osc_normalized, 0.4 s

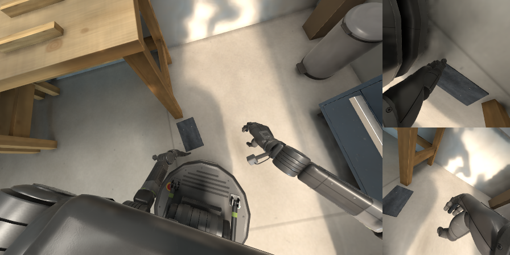R 418 -141 397, -3 14 -99, 92 39 3, 46, tips 15 16 124, 21 78 125, 4 78 126, -12 78 122, -27 80 109. L 335 222 124, 84 7 -53, 47 39 79, 30, tips 56 -104 75, 27 -143 97, 5 -153 102, -18 -145 98, -39 -123 85. Base. Head 15 50. Camera 287 19 1011, 19 17 -97, 23 -97 -12

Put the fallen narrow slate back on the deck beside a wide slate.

[0.075, 0.265, -0.126, 0.034, -0.050, 0.053, 0.03, 0.000, 0.000, 0.000, 0.000, 0.000, 0.000, 0.000, 0.000, 0.000, 0.000, 0.000, 0.000, 0.000, 0.000, 0.000, -0.027, 0.015, -0.076, -0.218, -0.001, 0.333, 0.37, 0.000, 0.000, 0.000, 0.000, 0.000, 0.000, 0.000, 0.000, 0.000, 0.000, 0.000, 0.000, 0.000, 0.000, 0.000, 0.000, 0.000, 0.000, 0.000, 0.000]
